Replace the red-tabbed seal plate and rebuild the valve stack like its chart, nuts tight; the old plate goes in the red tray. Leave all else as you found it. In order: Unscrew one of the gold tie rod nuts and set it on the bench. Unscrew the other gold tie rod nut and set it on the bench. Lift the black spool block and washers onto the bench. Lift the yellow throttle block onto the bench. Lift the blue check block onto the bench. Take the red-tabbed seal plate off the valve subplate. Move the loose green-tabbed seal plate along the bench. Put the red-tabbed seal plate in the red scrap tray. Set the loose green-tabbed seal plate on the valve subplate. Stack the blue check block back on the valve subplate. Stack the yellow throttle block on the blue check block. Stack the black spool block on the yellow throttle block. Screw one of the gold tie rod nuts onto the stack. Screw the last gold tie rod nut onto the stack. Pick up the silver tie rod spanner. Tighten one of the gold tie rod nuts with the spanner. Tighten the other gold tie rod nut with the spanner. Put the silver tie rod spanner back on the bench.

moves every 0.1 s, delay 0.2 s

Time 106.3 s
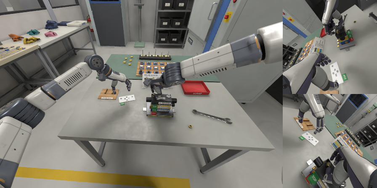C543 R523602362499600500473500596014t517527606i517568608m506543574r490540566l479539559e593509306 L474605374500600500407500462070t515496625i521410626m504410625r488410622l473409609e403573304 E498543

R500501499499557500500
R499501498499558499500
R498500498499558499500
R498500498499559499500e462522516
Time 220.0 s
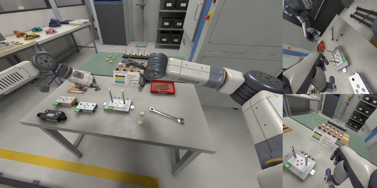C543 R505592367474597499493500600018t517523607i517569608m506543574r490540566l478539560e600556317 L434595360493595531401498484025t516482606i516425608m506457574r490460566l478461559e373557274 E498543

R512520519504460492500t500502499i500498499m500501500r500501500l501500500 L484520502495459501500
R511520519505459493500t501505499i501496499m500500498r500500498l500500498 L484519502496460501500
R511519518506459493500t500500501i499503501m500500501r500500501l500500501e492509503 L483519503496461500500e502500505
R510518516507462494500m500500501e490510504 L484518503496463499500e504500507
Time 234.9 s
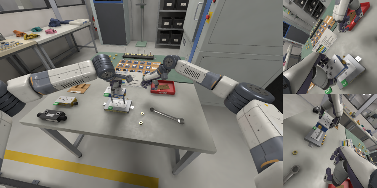C543 R517609382500600500405500530016t517526606i517569607m506544574r490540566l479539560e596566318 L467601366477597495477489403050t515484624i521418625m504419625r488421621l473425609e400555304 E498543

hold
hold
L500502500
L500506500
L500509500
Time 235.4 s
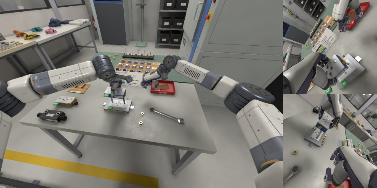C543 R517609382500600500405500530016t517526606i517569607m506544574r490540566l479539560e596566318 L467601366477597495477489403050t515484624i521418625m504419625r488421621l473425609e400555304 E498543

R500500500 L500508500e500501500
L500505499e500499500
hold
L500499500
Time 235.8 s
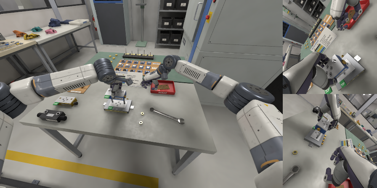C543 R517609382500600500405500530016t517526606i517569607m506544574r490540566l479539560e596566318 L467605366477597495477489403050t515484624i521418625m504419625r488421621l473425609e400556304 E498543

L500500500
hold
L500500500
L500500500
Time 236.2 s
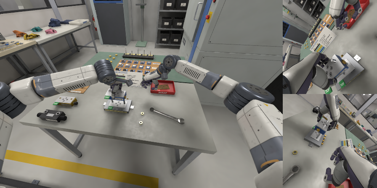C543 R517609382500600500405500530016t517526606i517569607m506544574r490540566l479539560e596566318 L467606366477597495477489403050t515484624i521418625m504419625r488421621l473425609e400557304 E498543

L500501499
hold
hold
hold
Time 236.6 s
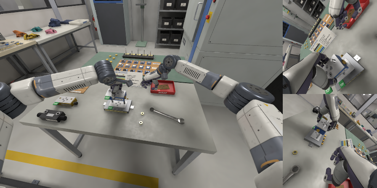C543 R517609382500600500405500530016t517526606i517569607m506544574r490540566l479539560e596566318 L467606366477597495477489403050t516484624i521418625m504419625r488421621l473425609e399557304 E498543

L501504500
L501510500
L501514500
L500514500500499500500
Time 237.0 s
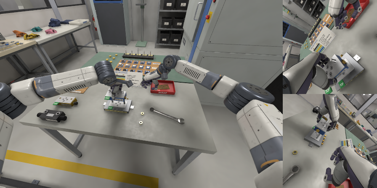C543 R517609382500600500405500530016t517526606i517569607m506544574r490540566l479539560e596566318 L467607366477597495477489403050t516484624i521418625m504419625r488421621l473425609e400557304 E498543

L500514500
L501513500
L501513499
L500512499
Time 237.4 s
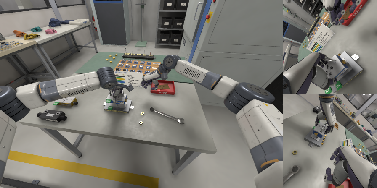C543 R517609382500600500405500530016t517526606i517569607m506544574r490540566l479539560e596566318 L467615366477597494478489403050t516484624i521418625m504419625r488421621l473425609e400562304 E498543

L500509499
L500507500t500474494i500517498m500509498r500503500
Lt500491499i500506500m500503500r500501500
L501503499t500501500i500499500m500499500r500499500l500499500
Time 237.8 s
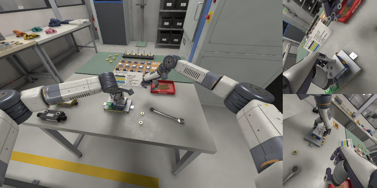C543 R517609382500600500405500530016t517526606i517569607m506544574r490540566l479539560e596566318 L467620366477597494478489403050t516484624i521418625m504419625r488421621l473425609e400564304 E498543

Lt500503500i500497500m500497500r500497500l500496500
Lt500504500i500496500m500496500r500495500l500495500
Lr500497500
Lt500509500i500494500m500495500r500495500l500491500
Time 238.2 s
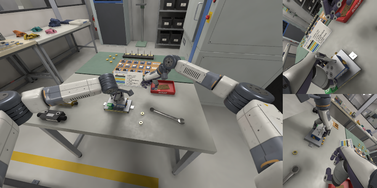C543 R517609382500600500405500530016t517526606i517569607m506544574r490540566l479539560e596566318 L467621367478597494478490403055t516487625i521416626m504417625r488419622l472422609e400565304 E498543

Lt499506500i500498500m500498500l501494500
Lt499504500i500501500l501496500
Lt499500500l500498500
Lt500499500
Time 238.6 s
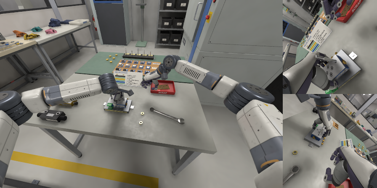C543 R517609382500600500405500530016t517526606i517569607m506544574r490540566l479539560e596566318 L467621367478597494478490403067t515495625i521412626m504413626r488413622l473414609e400564304 E498543

Ll500498500
hold
Lt500499500
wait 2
L501500499t500503500i500497500m500497500r500497500l500497499
L501498499
L501494499r500497500
L502489499e500491501
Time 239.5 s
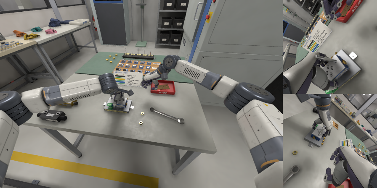C543 R517609382500600500405500530016t517526606i517569607m506544574r490540566l479539560e596566318 L467621367478597494478489403067t515494625i521412626m504412626r488412622l473410609e400564304 E498543

L501480499e501487502
L500471500e499484501
L499463500
L497457500
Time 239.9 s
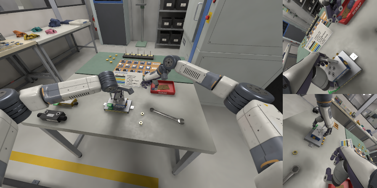C543 R517610382500600500405500530016t517526606i517569607m506544574r490540566l479539560e595566318 L467615366477597495478489403070t515496625i521411626m504410626r488410622l473408608e400560304 E498543

L490459500
L482465502
L470475503
L460485504e477493481
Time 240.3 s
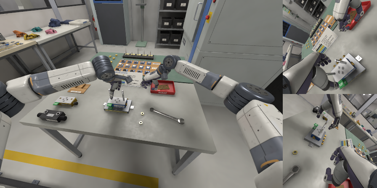C543 R517609382500600500405500530016t517526606i517569607m506544574r490540566l479539560e595566318 L464598366477597495478490403070t515496625i521411626m504410626r488410622l473408608e397553303 E498543

L452492504e473497476
L448496505e473500474
L446499505e475503474
L446501505500500499500e477502473
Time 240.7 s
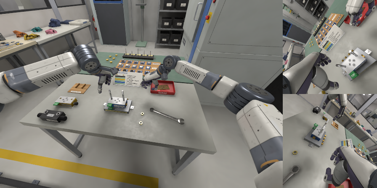C543 R517610382500600500405500530016t517526606i517569607m506544574r490540566l479539560e596566318 L447592368477597495478490403070t515496625i521411626m504410626r488410622l473408608e387552293 E498543

L447505505500500497500e478503472
L448508505499500495500
L448513505499499493500
L449518505499499491500
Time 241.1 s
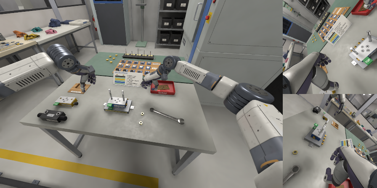C543 R517610382500600500405500530016t517526606i517569607m506544574r490540566l479539560e596566318 L425593370480598494478490403070t515496625i521411626m504410626r488410622l473408608e378553282 E498543

L449521505499499489500
L450523505498499489500
L450524504498499488500
L451523504499499488500
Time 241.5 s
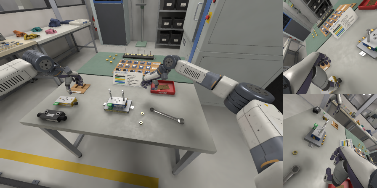C543 R517609382500600500405500530016t517526606i517569607m506544574r490540566l479539560e596566318 L403600372494600492477491403070t515496625i521411626m504410626r488410622l473408608e374558274 E498543

L457520504499499490500e501508500
L463518504499499492500e503505504
L475512503500499494500
L483508501500499496500
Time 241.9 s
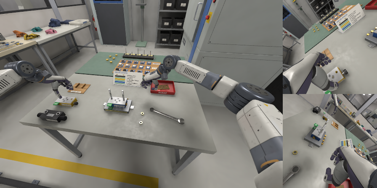C543 R517610382500600500405500530016t517526606i517569607m506544574r490540566l479539560e596566318 L385610373510599490478493403070t515496625i521411626m504410626r488410622l473408608e374562274 E498543

L492503500
hold
hold
hold
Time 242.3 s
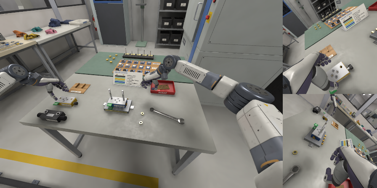C543 R517609382500600500405500530016t517526606i517569607m506544574r490540566l479539560e596566318 L378612374516598490478494403070t515496625i521411626m504410626r488410622l473408608e374562275 E498543

L499507500
L499514500499500500500
L500520500
L500521500
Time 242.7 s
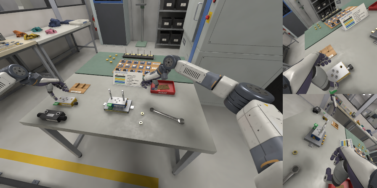C543 R517609382500600500405500530016t517526606i517569607m506544574r490540566l479539560e595566318 L378614374515598490478493403070t515496625i521411626m504410626r488410622l473408608e374563275 E498543

L500517499
L500512499500499500500
L500510500
L500511500t500501500i500499500r500502500l500501500
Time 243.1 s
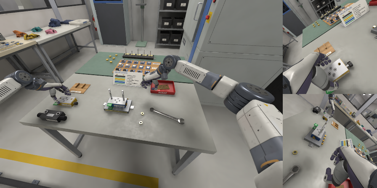C543 R517609382500600500405500530016t517526606i517569607m506544574r490540566l479539560e596566318 L378621373515598489478493403070t515496625i521411626m504410626r488410622l473408608e375566275 E498543

L500512500t500493500i500502500m500502500
L500511500t500497500i500503500m500504500r500504500l500503501
L500507500t500497500
L500503500t500496500
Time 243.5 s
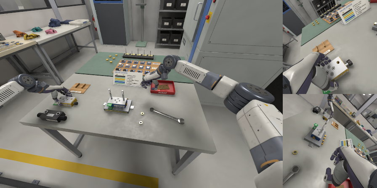C543 R517609382500600500405500530016t517526606i517569607m506544574r490540566l479539560e596566318 L378627373516598489479492403067t515494625i521411626m504411626r488411622l473410608e376568276 E498543

Lt501483499i500508500m500504500
Lt500497500i500501500m500502500r500504500l500505500
Lt501484498i500510499m500507499
Lt501476495i499515498m500509498r500507500l500506500
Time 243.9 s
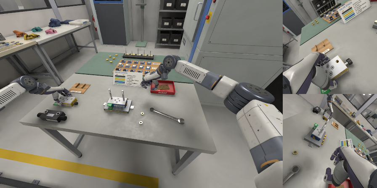C543 R517609382500600500405500530016t517526606i517569607m506544574r490540566l479539560e596566318 L378628373516598489479493403054t516485625i521416626m504416626r488414622l473412609e376568276 E498543

Lt503462488i499522496m500513497
L500499500t503461487i499522496
L500498500t504458485i500527495m500517497r500506499l500505500
L500497500
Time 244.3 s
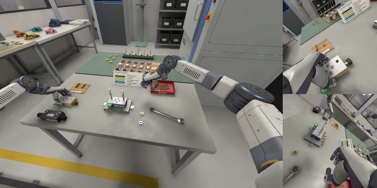C543 R517609382500600500405500530016t517526606i517569607m506544574r490540566l479539560e596566318 L378628373515598489479493403050t516483624i521417625m504418625r488419622l473419610e376568276 E498543

L500495500
L500493500t502459485i499526495l500500499
L500491501t501462487i499524496m501514497
L500490500t500465489i500522496l500501500
L500492500t500468491i500521497m501513498r500504500l500503500
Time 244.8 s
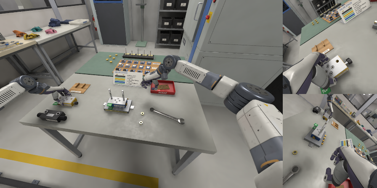C543 R517609382500600500405500530016t517526606i517569607m506544574r490540566l479539560e596566318 L378627373515598489479492403049t517483625i521418625m504419625r487420621l473422609e376568275 E498543

L500494500t500469491i500520497m500512497
Lt500470492i500519497m500512498l500502500
Lt500470492l500502500
L500496500t499471493i500518498m501511498
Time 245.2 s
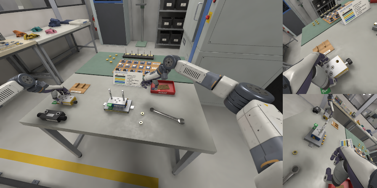C543 R517609382500600500405500530016t517526606i517569607m506544574r490540566l479539560e596566318 L378625373515598489479493403050t516484624i521418625m504419625r487421622l473423609e375567275 E498543

L500485500
L500472500t499470492l500501500
L501459500e497483498
L503454499t500468491e497481499
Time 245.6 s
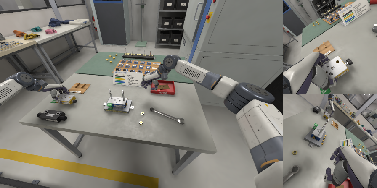C543 R517610382500600500405500530016t517526606i517569607m506544574r490540566l479539560e596566317 L378619373516598489479493403050t515485624i521419626m504420626r487421622l473423609e375565275 E498543

L509454499t501466491i500519497r501504499
L516460498t501465490m500512497l500502500
L527466498
L537474497
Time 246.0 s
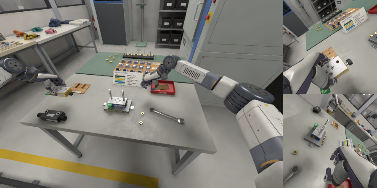C543 R517610382500600500405500530016t517526606i517569607m506544574r490540566l479539560e596566318 L382602373515598489479493403050t515485624i521419626m504420626r488421621l473423609e374559274 E498543

L546481496500501500500
L551485495e500493501
L553487496
L553489495
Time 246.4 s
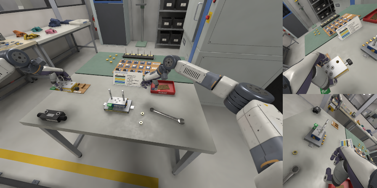C543 R517610382500600500405500530016t517526606i517569607m506544574r490540566l479539560e596566318 L400593372515598489478493403050t515485624i521419626m504420625r488421621l472423609e374556274 E498543

L553489495499501500500
L552490495
L554492496e509496516
L553494496e510496516
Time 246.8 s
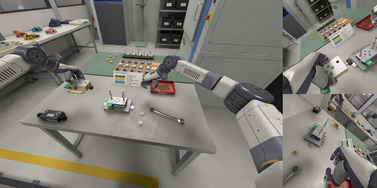C543 R517610382500600500405500530016t517526606i517569607m506544574r490540566l479539560e596566318 L422590370515598488478492403050t515485624i521419626m504420625r488421621l472423609e376555278 E498543

L554496495e513496519
L553498495e514495519
L552499495
L550500496
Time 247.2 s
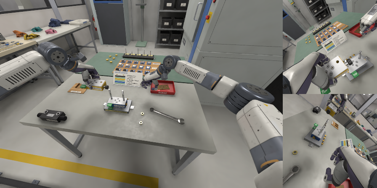C543 R517610382500600500405500530016t517526606i517569607m506544574r490540566l479539560e596566318 L445589368515598488478492403050t515485624i521419626m504420625r488421621l472423609e381553286 E498543

L543502496
L534503496
L522503498
L512504499
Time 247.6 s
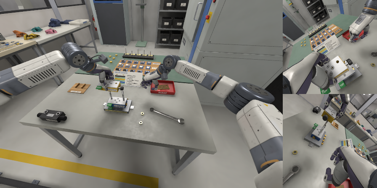C543 R517610382500600500405500530016t517526606i517569607m506544574r490540566l479539560e595566317 L463590367515598488478492403050t515485624i521419626m504420625r488421621l472423609e388553294 E498543

L505503499
L501502499
hold
hold
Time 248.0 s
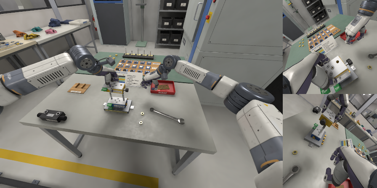C543 R517610382500600500405500530016t517526606i517569607m506544574r490540566l479539560e596566318 L467592367515598488478492403050t515485624i521419626m504420625r488421621l472423609e390554296 E498543

hold
L500499500500500499500
L500501500500500498500
L500502500500500498500
L500501499
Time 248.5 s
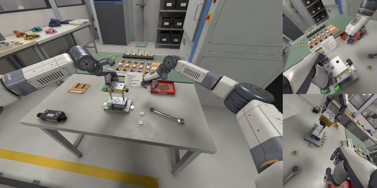C543 R517610382500600500405500530016t517526606i517569607m506544574r490540566l479539560e596566318 L466592367516598488477492403050t515485624i521419626m504420625r488421621l472423609e389554295 E498543

L501500499
hold
hold
hold
